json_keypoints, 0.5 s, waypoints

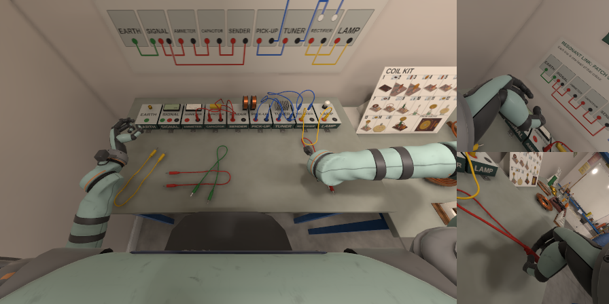R 293 -343 53, 5 0 -100, 9 -100 0, 0, tips 15 30 89, 16 47 91, 5 37 53. L 434 291 200, 76 -65 0, -65 -76 -1, 11, tips 15 -23 90, 14 -57 91, 5 -37 62. Base. Head 0 55. Camera 105 0 576, 50 0 -87, 0 -100 0
{"right": {"points": [287.1, -343.2, 172.9, 291.9, -332.8, 53.0, 293.7, -352.7, 53.0], "thumb": [14.7, 30.2, 88.9], "index": [15.8, 46.8, 91.1], "middle": [5.4, 37.4, 53.3]}, "left": {"points": [342.2, 368.5, 199.6, 423.3, 278.6, 199.6, 443.7, 302.5, 199.7], "thumb": [14.6, -22.8, 90.1], "index": [14.3, -56.8, 91.2], "middle": [5.4, -36.7, 62.2]}, "base": [0.0, 0.0, 0.000], "head": [0.001, 0.962]}

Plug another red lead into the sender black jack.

{"right": {"points": [323.2, -318.9, 250.7, 360.7, -306.7, 136.9, 362.3, -327.0, 137.1], "thumb": [17.7, 48.5, 77.9], "index": [19.6, 28.0, 77.4], "middle": [5.4, 37.4, 53.2]}, "left": {"points": [342.8, 368.6, 199.1, 423.9, 278.8, 199.1, 444.3, 302.7, 199.2], "thumb": [14.5, -22.9, 90.1], "index": [13.8, -57.4, 90.9], "middle": [5.4, -36.8, 61.6]}, "base": [0.1, 0.2, 0.000], "head": [0.000, 0.960]}
